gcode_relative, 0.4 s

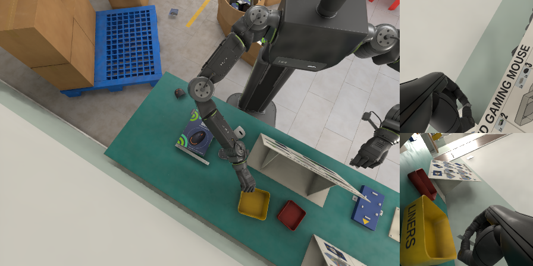R 642 -97 879, 62 8 -78, 55 67 50, 0, tips 14 34 90, 16 42 91, 5 38 53, -9 36 47, -18 35 43. L 499 201 1110, 48 -5 -87, -68 61 -41, 0, tips 13 -34 90, 16 -41 91, 6 -38 52, -9 -36 47, -18 -35 43. Base. Camera 693 -293 1776, -29 -6 -95, -19 98 -1

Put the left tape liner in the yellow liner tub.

T1 G91 G1 X32.3 Y38.7 Z-19.3 A-0.5 B-0.3 C0.3 S0.2
T2 G91 G1 X0.1 Y0.4 Z-0.1
